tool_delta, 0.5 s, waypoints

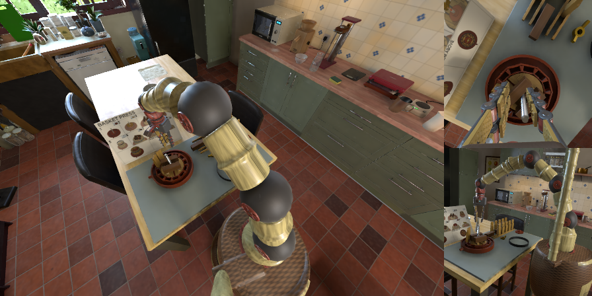R -293 687 505, -1 100 0, 93 0 -36, 30. Base. Camera 911, 0 82 57, 100 0 0

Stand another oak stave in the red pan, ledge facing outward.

R648619522500501551500 B500500500
